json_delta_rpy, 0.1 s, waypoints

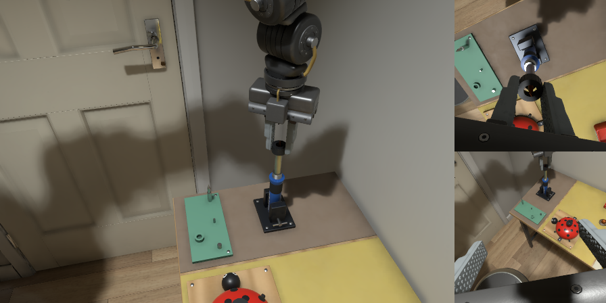R 396 -15 500, 24 73 -64, 96 -26 6, 110. L 623 409 197, 0 0 -100, 99 -14 0, 26. Camera 682 -83 586, -24 73 -64, 96 29 -3

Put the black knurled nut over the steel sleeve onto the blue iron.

{"right": {"position": {"x": -0.5, "y": 0.7, "z": -0.6}, "rotation": {"roll": 0.0, "pitch": 0.0, "yaw": 0.1}}, "left": {"position": {"x": -0.1, "y": 0.3, "z": -10.2}, "grip": 0.00}}
